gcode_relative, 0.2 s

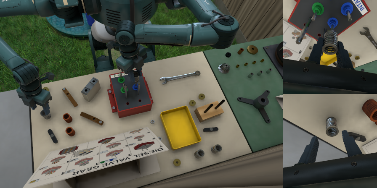R 315 -432 73, 20 -16 -97, 59 81 -1, 52. L 319 -27 182, 22 13 -97, -50 87 0, 29. Base. Camera 711 -156 881, -40 16 -90, 28 96 5

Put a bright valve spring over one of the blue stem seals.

T2 G91 G1 X1.8 Y2.7 Z-20.7 A0.0 B0.0 C0.0 S17.7
